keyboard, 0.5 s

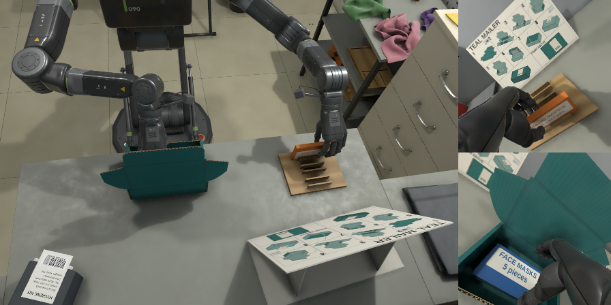R -115 908 505, 0 100 0, 14 0 -99, 91, tips 15 -6 125, 21 101 125, 4 100 125, -12 100 122, -28 100 105. L 376 930 593, 1 100 -5, -21 5 98, 30, tips 15 -24 124, 21 -69 125, 4 -70 125, -13 -70 122, -27 -71 110. Base. Camera 1800, 8 86 51, 100 -9 0

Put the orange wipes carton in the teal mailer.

R> a7 r83 w28 i4 e7 thumb 0 -2 -1 ring 0 1 0 L> x17 thumb 1 -9 0 index 0 8 0 middle 0 10 0 ring 0 11 0 little 0 11 0
